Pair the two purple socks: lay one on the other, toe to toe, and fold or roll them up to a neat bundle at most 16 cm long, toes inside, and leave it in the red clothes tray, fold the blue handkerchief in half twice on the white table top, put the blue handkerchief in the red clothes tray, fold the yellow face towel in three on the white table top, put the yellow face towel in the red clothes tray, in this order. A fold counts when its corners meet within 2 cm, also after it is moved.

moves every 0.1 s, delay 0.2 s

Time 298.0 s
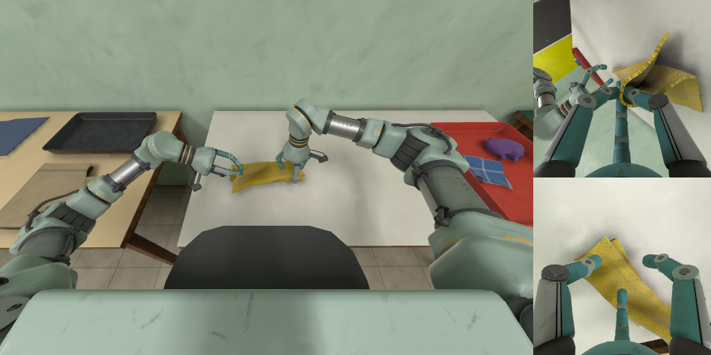C555 R524635354500600500414500449066t500459647i536521647m465521646e586574319 L475624346585552502448585499005t500511649i508494648m492494649e384599288 E500554

L501499499t500492497i494505495m508506496
Lt500488495i490507492m512508493
Lt500486493i487508490m515510491
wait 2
L499500504493495500500t500487494
L497500510485490500500
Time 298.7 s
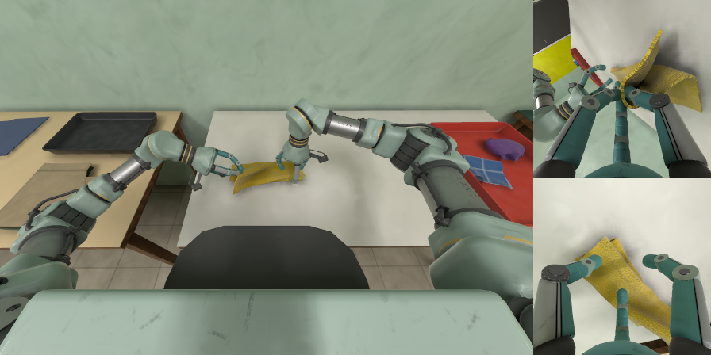C555 R524635354500600500414500449066t500459647i536521647m465521646e586574319 L475624347585553502447585499001t500511648i504495647m494495648e384599288 E500554

L495501515478486500500
L494501518474484500500
L493502518473483500500
L493503518473482501500
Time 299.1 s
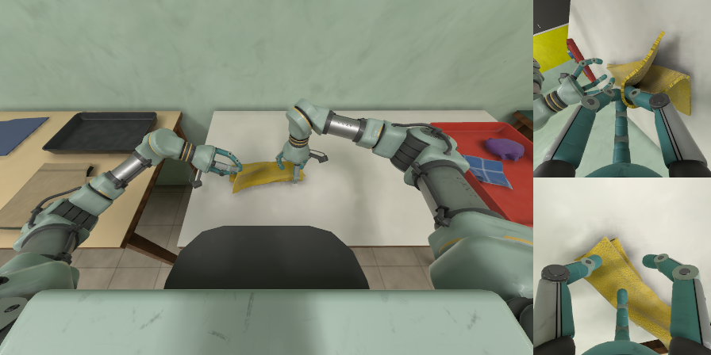C555 R524635354500600500414500449066t500459647i536521647m465521646e586574319 L474624351585553502449582475001t500511648i505495647m494495648e385598291 E500554

L493504518473482501500
L493506518473482501500
L493508519473482501500
L493510519473482501500
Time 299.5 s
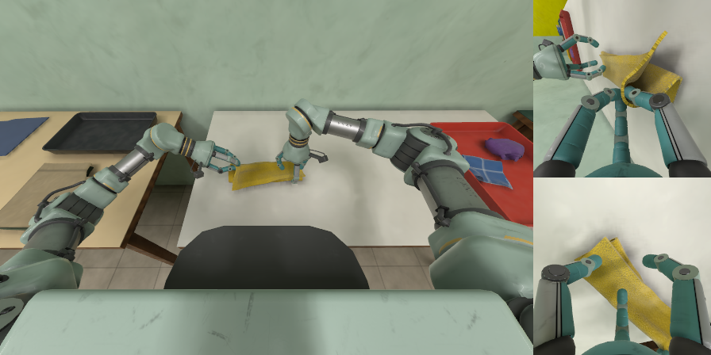C555 R524635354500600500414500449066t500459647i536521647m465521646e586574319 L471626356584555502455571445001t500511648i505496647m494495648e387597293 E500554

L493510519473482501500
L494512518473482501500
L494512518474482502500
L495514517474481502500
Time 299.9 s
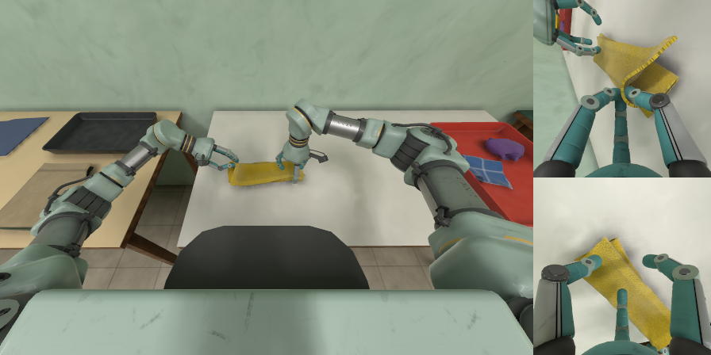C555 R524635354500600500414500449066t500459647i536521647m465521646e586574319 L469630364582557502470546416001t500511648i506496648m495494647e391596298 E500554

L495516516475481502500
L495518515475481502500
L496520513477483503500
L496518512480485503500
